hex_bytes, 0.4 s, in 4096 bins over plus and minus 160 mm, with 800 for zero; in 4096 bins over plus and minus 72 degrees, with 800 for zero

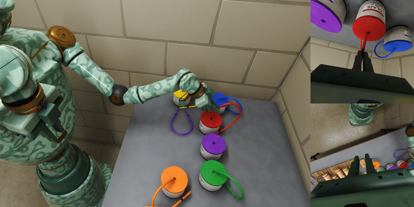R -245 407 284, 3 100 9, 27 -9 96, 18. L 271 649 585, 72 69 -10, 12 2 99, 6. Camera 805, 0 73 69, 100 0 0

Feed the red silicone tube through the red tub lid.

800800800800800800D59803836843800800800FF9
